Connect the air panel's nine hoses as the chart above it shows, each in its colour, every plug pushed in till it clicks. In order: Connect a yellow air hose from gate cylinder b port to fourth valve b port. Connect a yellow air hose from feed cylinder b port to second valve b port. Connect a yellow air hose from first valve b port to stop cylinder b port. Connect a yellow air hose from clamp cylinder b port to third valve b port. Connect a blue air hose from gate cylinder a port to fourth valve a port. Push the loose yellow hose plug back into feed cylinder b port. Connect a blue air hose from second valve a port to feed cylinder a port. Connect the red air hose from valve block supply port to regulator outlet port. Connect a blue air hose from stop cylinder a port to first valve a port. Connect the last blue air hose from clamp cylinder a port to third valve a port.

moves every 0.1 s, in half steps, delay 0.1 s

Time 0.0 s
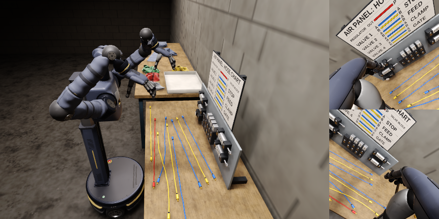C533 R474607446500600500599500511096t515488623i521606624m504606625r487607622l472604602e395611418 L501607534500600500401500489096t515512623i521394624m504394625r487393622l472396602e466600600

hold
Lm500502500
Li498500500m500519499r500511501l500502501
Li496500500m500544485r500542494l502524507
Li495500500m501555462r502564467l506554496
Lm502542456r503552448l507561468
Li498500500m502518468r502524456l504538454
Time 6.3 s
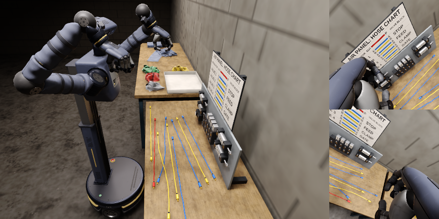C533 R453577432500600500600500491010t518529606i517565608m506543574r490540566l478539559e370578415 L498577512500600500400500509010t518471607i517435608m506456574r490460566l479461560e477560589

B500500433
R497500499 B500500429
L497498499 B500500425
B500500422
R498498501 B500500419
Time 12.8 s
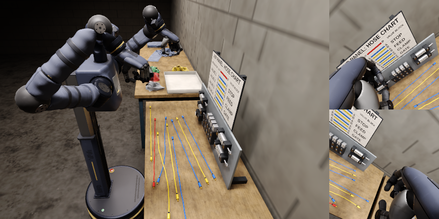C533 R479577413500600500600500506010t518529606i517565608m506543574r490540566l478539559e398578384 L511577499500600500400500494010t518471607i517435608m506456574r490460566l479461560e478560572

L498500497 B500500507
L498498497
hold
hold
R500498500
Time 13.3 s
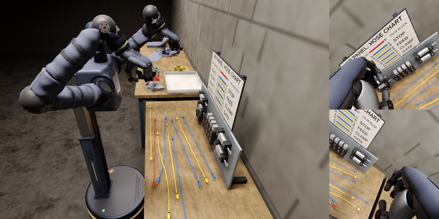C533 R480577413500600500600500508010t518529606i517565608m506543574r490540566l478539559e400578384 L510577500500600500400500492010t518471607i517435608m506456574r490460566l479461560e478560573

hold
hold
hold
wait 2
L500502500
L503506501500504500500
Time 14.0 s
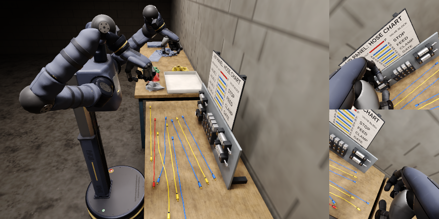C533 R480577413500600500600500507010t518529606i517565608m506543574r490540566l478539559e400578384 L510577500500600500400500492010t518471607i517435608m506456574r490460566l479461560e478560573

L508510502501506502500e511514503
L511516503501508502500e518522503
L514522500501512502500e521530503
L516526499501514502500e525536506
L519530500500516504500e528542506
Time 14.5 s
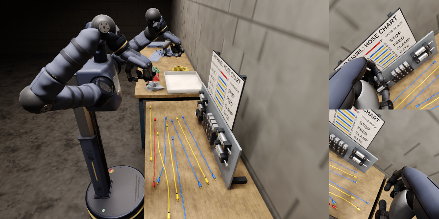C533 R480577413500600500600500507010t518529606i517565608m506543574r490540566l478539559e400578384 L514582500499600501400499502010t518471607i517435608m506456574r490460566l479461560e482566574

L520536502500518504500e530550507
L524540504499520503500e531560509
L525544506498520501500e532568510
L526548507498520501500e531574509
L529552508498522501500e530582510
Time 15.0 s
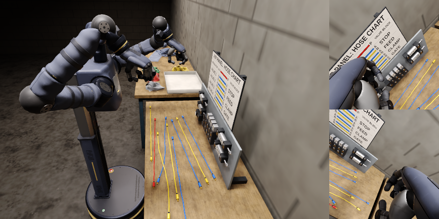C533 R480577413500600500600500507010t518529606i517565608m506543574r490540566l478539559e400578384 L520593501496600501402496520010t518471607i517435608m506456574r490460566l479461560e491583576

L531556511498522501500e525588510
L530560514497522499500e521594511
L532564518494520499500e516604511
Re498498501 L533568522494518499500e509608511
L532574529495516496500e501610513
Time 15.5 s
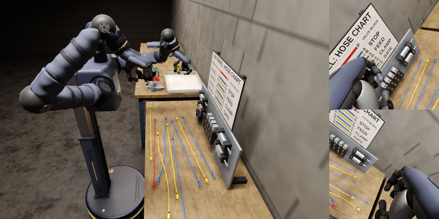C533 R480577413500600500600500507010t518529606i517565608m506543574r490540566l478539559e400578384 L528609505496600498408497539010t518471607i517435608m506456574r490460566l479461560e496609579

L533578534497512495500e493614511
L533584541497508495500e483618511
L532592548498502497500e474616514
L532604558501494497500e463616516
L529612569503486498500e454612517
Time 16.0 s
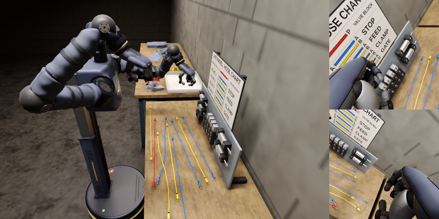C533 R480577413500600500600500507010t518529606i517565608m506543574r490540566l478539559e400578384 L537633517500600496410502543010t518471607i517435608m506456574r490460566l479461560e490640583

L524622579508480497500e443608522
L515630588513474499500e435602524
L503634592516470499500e427594527
L492632597519466500500e421586528
L480626600522466501500e415576527
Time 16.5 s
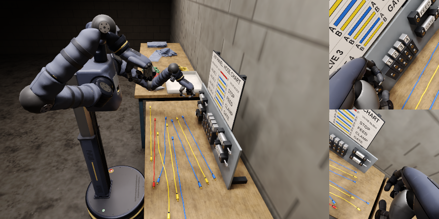C533 R480577413500600500600500508010t518529606i517565608m506543574r490540566l478539559e400578384 L540668541500600508402499519010t518471607i517435608m506456574r490460566l479461560e472667590

L465620599526470500500e413568526
L456610596529472501500e412558525
L447598592529474501500e413548524
L442586588529478501500e413540524
L439574580529482501500e417532521
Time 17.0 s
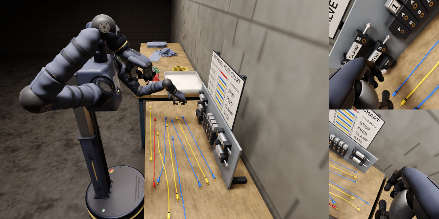C533 R480577413500600500600500508010t518529606i517565608m506543574r490540566l478539559e400578384 L528696568495595531400496494010t518471607i517435608m506456574r490460566l479461560e448682596

L438562574527484502500e422524518
L438552567527486502500e426518518
L441542560524490501500e431512515
L446534553523492502500e437508513
L450526545521494503500e446504512
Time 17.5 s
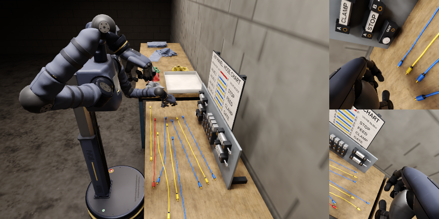C533 R480577414500600500600500507010t518529606i517565608m506543574r490540566l478539559e400578384 L511709586489585551402498482010t518471607i517435608m506456574r490460566l479461560e428686601

L457520536520496502500e454502510
L462514531517496501500e460502508
L470510524513496501500e469500507
L478506518508498502500e478500507
L487504513506498501500e486500504
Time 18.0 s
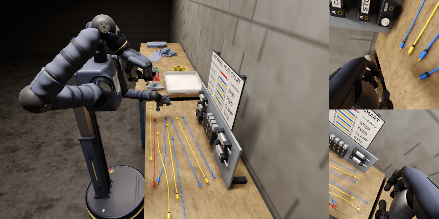C533 R480577413500600500600500508010t518529606i517565608m506543574r490540566l478539559e400578384 L502712594486578561402500479010t518471607i517435608m506456574r490460566l479461560e419687603

hold
L498500501502500499500
hold
hold
L500500500
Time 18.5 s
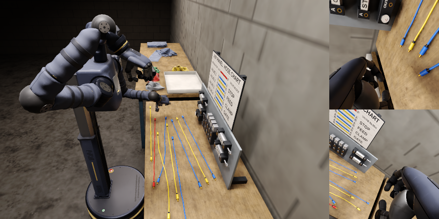C533 R480577413500600500600500507010t518529606i517565608m506543574r490540566l478539559e400578384 L501713595486577563402500478010t518471607i517435608m506456574r490460566l479461560e417686604

R503502501
R512508500496498500500
R526520500494494501500e521504492
R539532499489492502500e535508488
R551544499485490502500e544510484
R562556501482486502500e550514483
